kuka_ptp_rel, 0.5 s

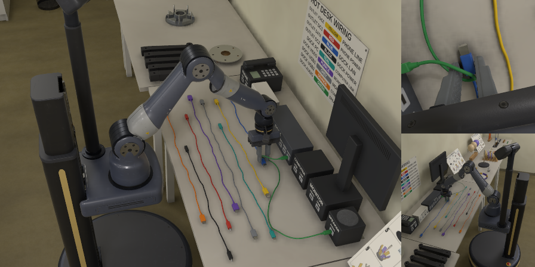R joints 0 47 78 -14 55 98, 565 -42 22, 1 -20 -98, -100 -1 0, 20. Torso joints 383. Base. Camera -40 -1261 1280, 21 73 -65, 97 -26 2

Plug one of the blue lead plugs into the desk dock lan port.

PTP_REL {A1 -0.02, A2 0.37, A3 0.08, A4 -0.08, A5 -0.43, A6 0.15}
